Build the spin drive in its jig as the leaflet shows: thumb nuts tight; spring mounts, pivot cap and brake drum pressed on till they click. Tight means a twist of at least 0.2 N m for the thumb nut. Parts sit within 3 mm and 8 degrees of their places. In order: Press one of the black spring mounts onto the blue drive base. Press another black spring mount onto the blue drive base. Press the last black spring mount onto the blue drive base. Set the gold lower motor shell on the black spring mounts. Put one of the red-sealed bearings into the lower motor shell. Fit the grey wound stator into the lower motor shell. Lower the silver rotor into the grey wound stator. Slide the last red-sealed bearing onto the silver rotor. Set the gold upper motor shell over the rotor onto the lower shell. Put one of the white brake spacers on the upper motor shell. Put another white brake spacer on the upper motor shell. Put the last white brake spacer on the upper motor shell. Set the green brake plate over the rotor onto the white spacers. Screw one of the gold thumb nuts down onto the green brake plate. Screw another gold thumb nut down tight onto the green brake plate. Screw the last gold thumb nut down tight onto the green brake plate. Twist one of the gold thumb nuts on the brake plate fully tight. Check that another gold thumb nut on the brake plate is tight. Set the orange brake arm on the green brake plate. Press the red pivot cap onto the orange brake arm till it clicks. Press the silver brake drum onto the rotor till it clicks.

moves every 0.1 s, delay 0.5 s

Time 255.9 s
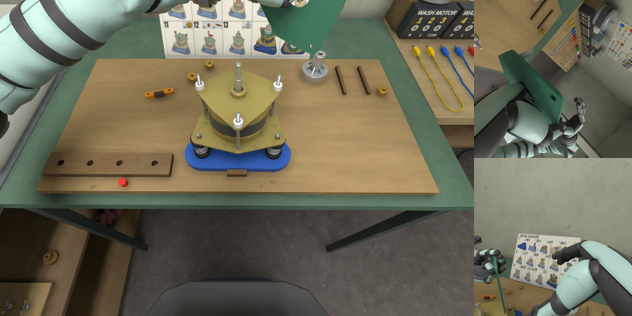C560 R555521321424563514501479598081t513489603i520589605m506590605e631518233 L524520326579439499439421501000t515467602i516457601m508463551e413554297 E500546

R503500513527497486500
R501500510527497486500
R500500508526497485500t500508502i500497501m500497501
R500500506526496485500t500514502i500492501m500491501
R499501504527496486500t500516501i500488500m500488500
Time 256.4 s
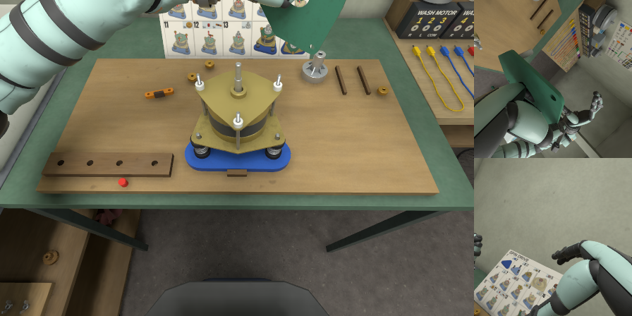C560 R558522333438566542484437576081t513489603i520589605m506590605e630518237 L524520326579439499439421501000t515467602i516457601m508463551e413554297 E500546

R498502502527496486500t500512500i500491500m500489500
R497502500526496486500t500510499i500495498m500489499
R496504497526496487500t500505500i500494499m500488500
R495505494527496487500t500506500i500490500m500490500
R495506492528496488500t500512499i500496500m500497499
